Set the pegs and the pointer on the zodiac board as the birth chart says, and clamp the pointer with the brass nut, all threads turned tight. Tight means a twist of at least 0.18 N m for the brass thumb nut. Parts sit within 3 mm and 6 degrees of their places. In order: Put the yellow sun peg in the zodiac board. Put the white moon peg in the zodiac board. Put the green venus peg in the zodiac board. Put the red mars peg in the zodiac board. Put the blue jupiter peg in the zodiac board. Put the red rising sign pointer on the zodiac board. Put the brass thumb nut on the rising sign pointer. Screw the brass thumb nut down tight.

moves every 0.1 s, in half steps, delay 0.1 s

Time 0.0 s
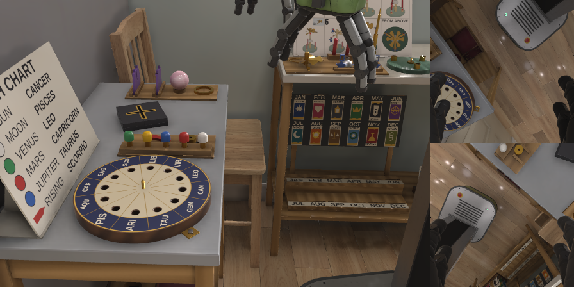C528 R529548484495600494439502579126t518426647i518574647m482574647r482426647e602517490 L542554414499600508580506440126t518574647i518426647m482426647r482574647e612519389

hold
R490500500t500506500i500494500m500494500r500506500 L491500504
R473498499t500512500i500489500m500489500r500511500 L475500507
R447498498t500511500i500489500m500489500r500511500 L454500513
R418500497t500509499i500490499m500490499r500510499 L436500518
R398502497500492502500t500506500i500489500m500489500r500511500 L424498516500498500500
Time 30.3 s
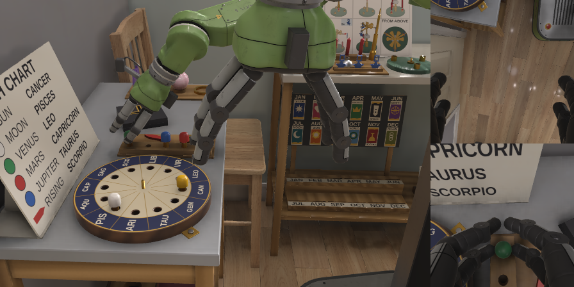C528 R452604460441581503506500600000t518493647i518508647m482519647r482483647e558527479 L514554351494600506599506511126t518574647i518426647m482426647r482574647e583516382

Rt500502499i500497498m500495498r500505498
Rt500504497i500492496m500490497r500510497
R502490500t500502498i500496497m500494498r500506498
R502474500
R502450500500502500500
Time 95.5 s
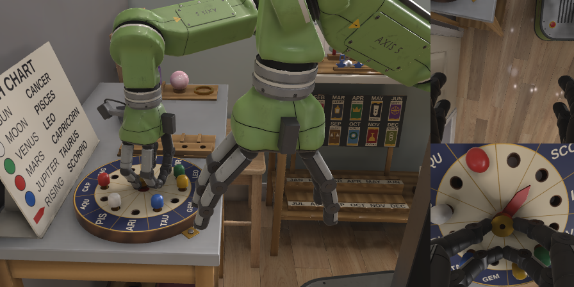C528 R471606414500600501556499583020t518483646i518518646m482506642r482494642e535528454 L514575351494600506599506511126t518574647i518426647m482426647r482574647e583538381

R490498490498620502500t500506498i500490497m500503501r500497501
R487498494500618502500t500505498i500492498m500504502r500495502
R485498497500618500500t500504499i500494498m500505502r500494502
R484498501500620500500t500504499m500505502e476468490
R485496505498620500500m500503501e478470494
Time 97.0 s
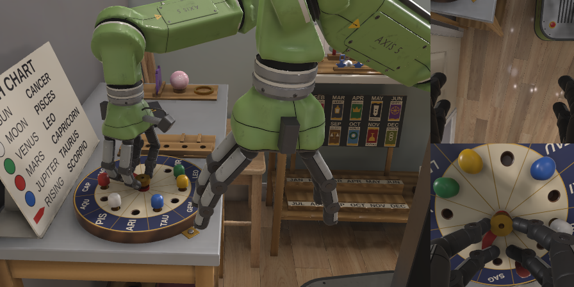C528 R464606419500600500437500422021t518481647i518518646m482512644r482489644e531528456 L514575352494600506599506511126t518574647i518426647m482426647r482574647e583538381

R516498511500610500500t500507497i500493498m500499500r500501500
R516498507500600500500t500508497i500492498m500498500r500502500
R513498506498578500500t500508497i500491497m500497499r500503499
R511496502498554500500i500490497
R506498501500528500500i500491497
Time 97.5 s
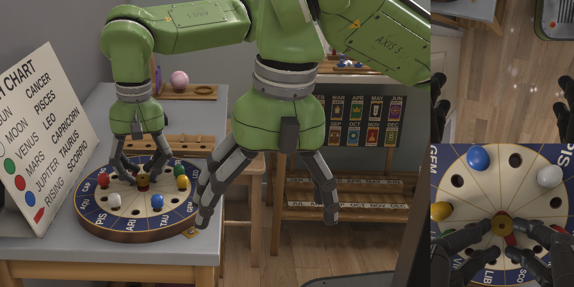C528 R467606421500600500401500490021t518482647i518518647m482509643r482491643e534534458 L514575352494600506599506511126t518574647i518426647m482426647r482574647e583538381

R502498502i499492497m500501500r500499500
Rt501507498r500499501
Ri499493498m500502501r500498501
Rt500505498i499494498m500501500r500499500
Rt500502499i500498499m500499500r500500499
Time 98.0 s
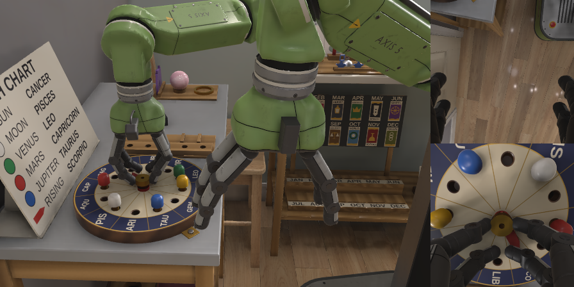C528 R467606421500600500400500494024t518480647i518520646m482510644r482490643e534534458 L514575351494600506599506511126t518574647i518426647m482426647r482574647e583538381

Rt499500500i500501500m500499500
Rt500499500i500501500m500501500r500499500
Rt500498500i500502500m500502500r500498500
Rt500498500i500503500m500503500r500497501
Rt500495500i500505500m500508501r500492501
Rt500497500i500504500m500510502r500490502
Ri500502500m500509502r500491502
Rm500507502r500494502
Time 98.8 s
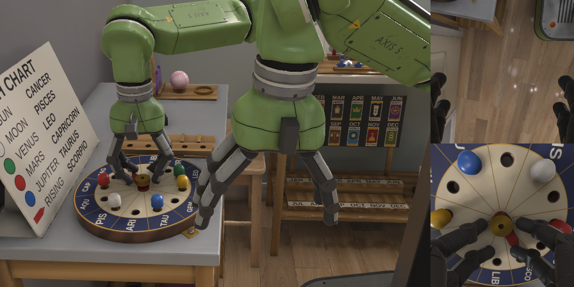C528 R467606421500600500400500494033t518476647i518524647m482519645r482481645e534534458 L514575351494600506599506511126t518574647i518426647m482426647r482574647e583538381

R502498502500496500500r500496501
R498498500500472500500r500497501
R494498499500442500500
R489498498500414500500m500501500
R489498496500394500500
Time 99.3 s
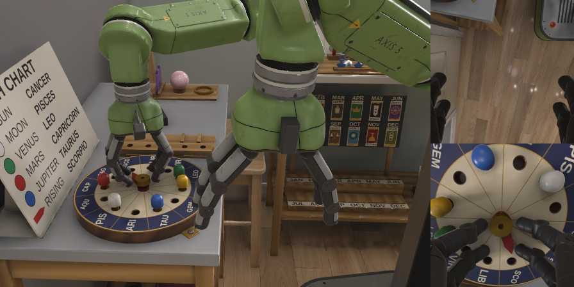C528 R466606420500600500409500457033t518476647i518524647m482524646r482476646e532531457 L514575351494600506599506511126t518574647i518426647m482426647r482574647e583538381

R488498490498384500500
R492498487500380500500
R495498487500380500500
R499496486500380500500
R503498485500382500500
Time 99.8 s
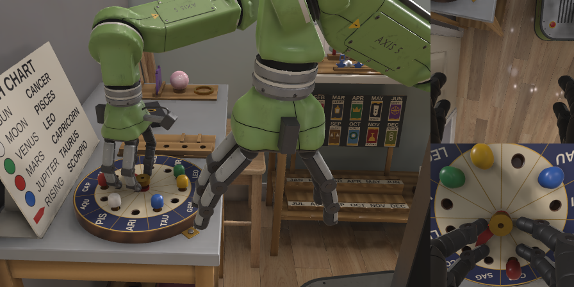C528 R463606417500600500493500400033t518476647i518524647m482524646r482476646e528523454 L514575351494600506599506511126t518574647i518426647m482426647r482574647e583538381

R507498484498380500500
R510498486498380500500
R514496487500382500500
R517496491500382500500
R519498494500380500500
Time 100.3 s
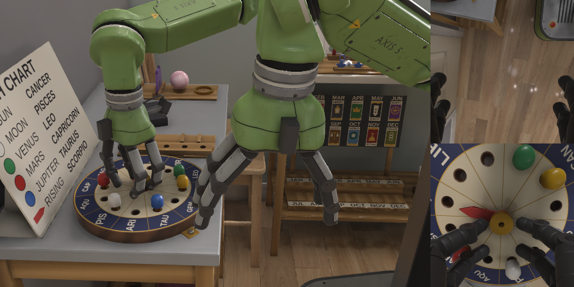C528 R465606412500600500585500447033t518476647i518524647m482524646r482476646e528520451 L514575351494600506599506511126t518574647i518426647m482426647r482574647e583538381

R522500498500380500500
R521498502500382500500
R522498506500382500500
R520498508500382500500e520522510
R519498513500380500500
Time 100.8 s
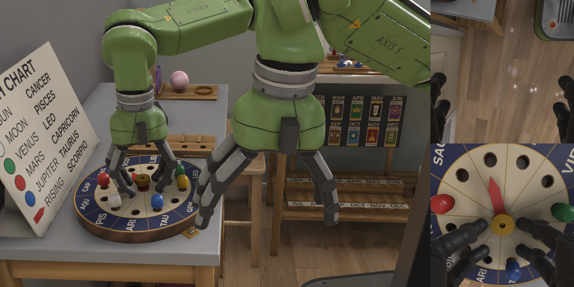C528 R470606412500600500587500549033t518476647i518524647m482524646r482476646e533526453 L514575351494600506599506511126t518574647i518426647m482426647r482574647e583538381

R515498515500380500500
R512498518500380500500
R508500519500382500500
R504498520500380500500
R502498520500382498500
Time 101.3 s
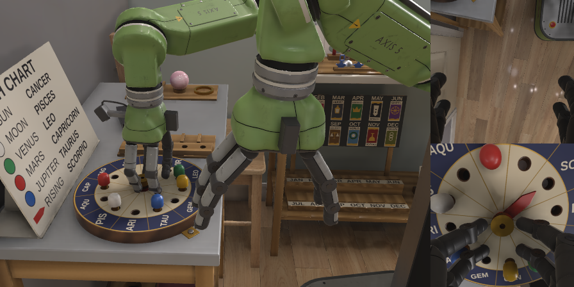C528 R472606416499600500498500600033t518476647i518524647m482524646r482476646e537528456 L514575351494600506599506511126t518574647i518426647m482426647r482574647e583538381

R497498519500390498500
R495498515500402500500
R496498511500424500500
R498500509500446500500t501504500i500497500m500498500r500502500
R499498506500472500500t501506500i500495500m500495500r500505500
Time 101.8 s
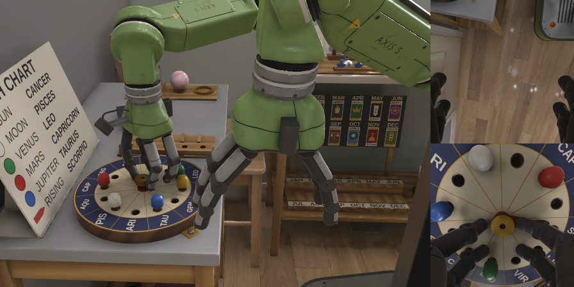C528 R471606419500600500428500569031t518477647i518524647m482524646r482476646e536526457 L514575351494600506599506511126t518574647i518426647m482426647r482574647e583538381

R501498504t500506500
Ri500495500m500495500r500505500
Rt500503499i500497499m500497499r500503499
Rt500510496i500487496m500488496r500512496
R502498502498504500500t500516493i500479491m500481492r500519492
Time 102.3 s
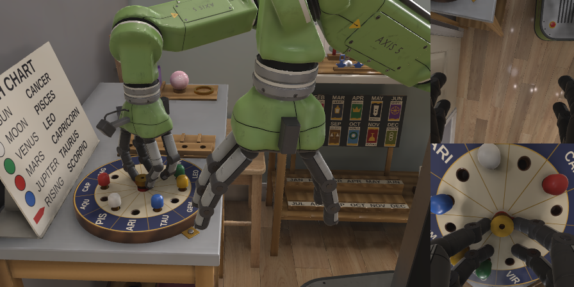C528 R470606420500600500425500566021t518482647i518519646m482516645r482484645e535525457 L514575351494600506599506511126t518574647i518426647m482426647r482574647e583538381

R506498499498528500500t500516493i500479491
R507496495500558502500t500516494i500480492m500490496r500510496
R508496490500588502500t500513496i500483494m500497500r500503500
R508496486500608500500t500511496i500485495m500499500r500501500
R505496485500616500500t500509497i500488496m500501501r500499501
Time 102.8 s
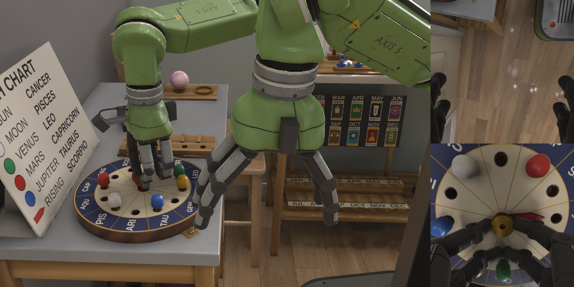C528 R472606417500600500474500597020t518483647i518519646m482507642r482493642e537528457 L514575351494600506599506511126t518574647i518426647m482426647r482574647e583538381

R501498484500618500500t500507497i500491497m500504501r500496501
R499498484498620500500t500506498i500493498m500506502r500494502
R495498487498620502500t500504498i500494498m500506502r500494502
R492498489500618500500t501503499i500495499m500506502r500495502
R490498490500620500500t501504499i500494498m500503501
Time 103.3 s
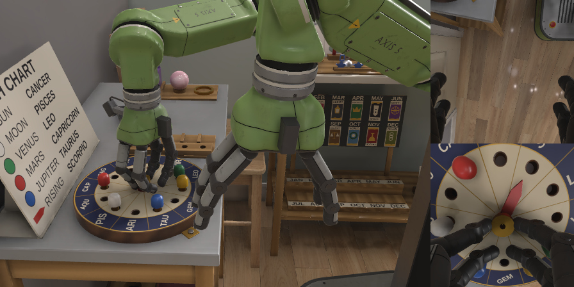C528 R470606413500600500572500569021t518482647i518519647m482513645r482487645e535528454 L514575352494600506599506511126t518574647i518426647m482426647r482574647e583538381

R486498492500620500500t500507498i500490497m500497499r500502499e477474488
R485498497500620500500t500509497i500488496m500494498r500505498
R484496501500620500500m500495498
R485496505500620502500t500507498i500490497m500499500r500502500
R487496508500618502500t500506498i500491497m500502501r500499501e483476497
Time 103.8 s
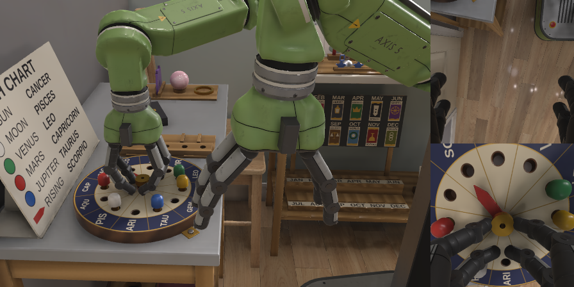C528 R466606412500600500595500469021t518483647i518519647m482510643r482490643e529522451 L514575352494600506599506511126t518574647i518426647m482426647r482574647e583538381

R488496510498620500500t500505498i500493498m500504501r500497501
R490496514498620500500t500504498i500494498m500504501r500496501
R493496518500620500500t500504499i500496499m500504502r500495502
R497496519500620500500t500506499i500495499m500502501r500498501
R500496520500620500500t500509498i500490497m500496499r500504499
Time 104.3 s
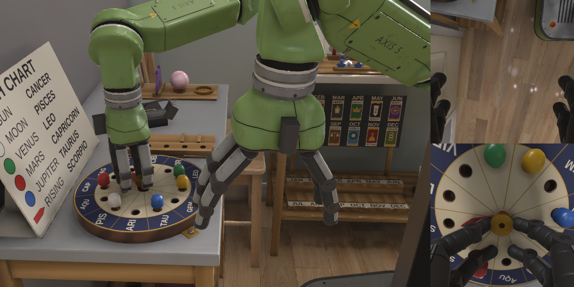C528 R463606415500600500518500402022t518481647i518519647m482515646r482485646e527521453 L514575351494600506599506511126t518574647i518426647m482426647r482574647e583538381

R506498519500620500500t500509497i500491497
R510498519500620500500t500507497i500494498m500499499r500501499
R514498518500618500500t500506498i500496499m500503501r500497501
R515498515500618500500t500505498i500497499m500504501r500495501
R516498511500610500500i500497499m500504501
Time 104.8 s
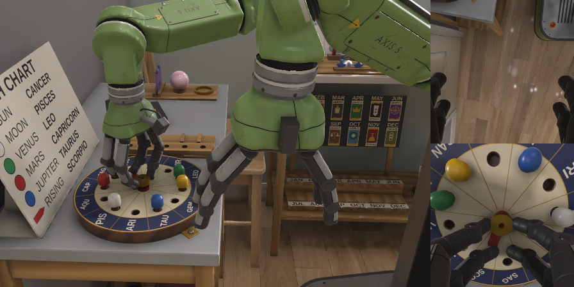C528 R465606420500600500422500437022t518481647i518519647m482514645r482486645e531529457 L514575352494600506599506511126t518574647i518426647m482426647r482574647e583538381

R516498507500600500500t500504499i500497499m500503501r500497501
R513498506500578500500t500506498i500495498m500499500r500501500
R511498502500554500500t500508497i500492497m500496498r500504498
R506498501500528500500m500495498r500505498
Rm500497499r500503499
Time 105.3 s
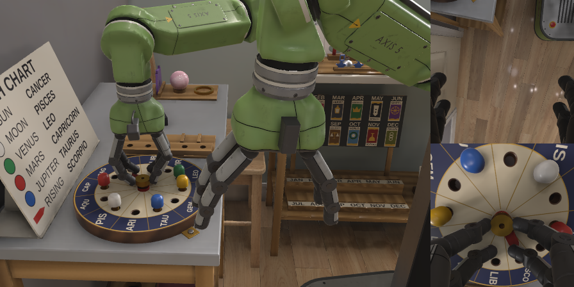C528 R467606421500600500400500494021t518482647i518519646m482512644r482488644e534533458 L514575352494600506599506511126t518574647i518426647m482426647r482574647e583538381

Rt501509497i500490497m500497499r500503499
hold
Rt500507498i500493498m500499500r500501500
Rt500502499i500498499m500501500r500499500
Rt500499500i500501500r500498501
Rt500499500i500501500m500503501r500497501
Rt500498500i500502500m500503501r500497501
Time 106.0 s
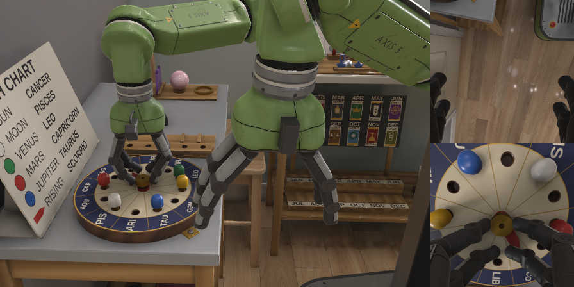C528 R467606421500600500400500494024t518480647i518520646m482511644r482488644e534533458 L514575352494600506599506511126t518574647i518426647m482426647r482574647e583538381

Rt500498500i500503500m500504501r500496500
Rt500495500i500505500m500507501r500493501
Rt500496499i500503500m500508501r500492501
Rt500498499i500502500m500508501r500492501
Rm500506501r500494501
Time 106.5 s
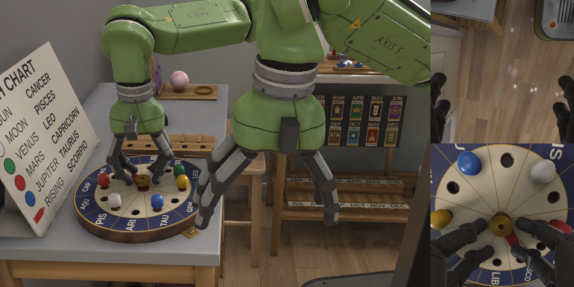C528 R467606421500600500400500494033t518475647i518524647m482519645r482481645e534533458 L514575351494600506599506511126t518574647i518426647m482426647r482574647e583538381

R503498504500496500500m500504501r500496501
R498498502500472500500
R494498501500442500500
R489498496500412500500
R489498494500394500500
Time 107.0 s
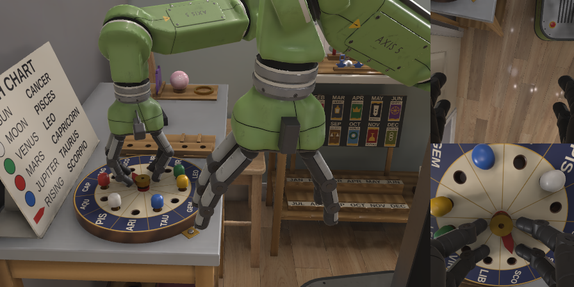C528 R466606420500600500410500457033t518475646i518524647m482524646r482476646e532531457 L514575351494600506599506511126t518574647i518426647m482426647r482574647e583538381

R488496490498384500500
R492498487498382500500
R495498485500380500500
R499498486500380502500
R501496486500380500500
